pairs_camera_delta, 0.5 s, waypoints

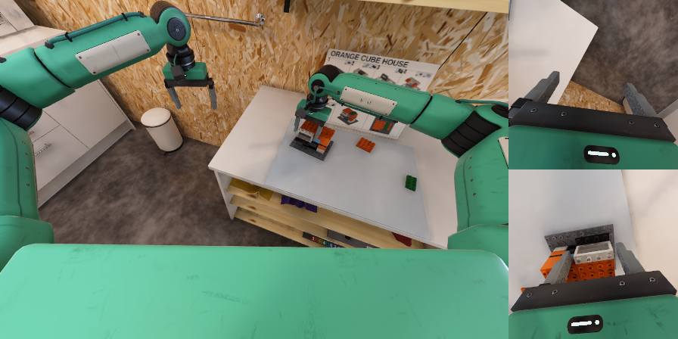R 208 -149 683, 0 56 83, -84 -45 31, 76. L -192 -215 561, 0 57 82, -100 -1 1, 110. Base. Camera 575, 0 -57 -82

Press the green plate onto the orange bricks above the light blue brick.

R: position x=+73 y=+11 z=-45 rotation rx=+0.1 ry=+9.3 rz=+13.4 | L: position x=+0 y=+0 z=+0 | base forward=+0 left=+0 turn_left=+0.0
